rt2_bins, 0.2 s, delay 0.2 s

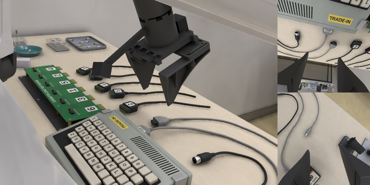R 325 -304 123, 51 11 -85, 66 -68 31, 75. L 317 62 106, 43 0 -90, -1 100 0, 75. Camera -18 -355 344, 52 74 -42, 83 -55 8

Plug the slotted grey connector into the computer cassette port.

0 128 128 128 128 128 128 0 128 129 128 129 129 128 0
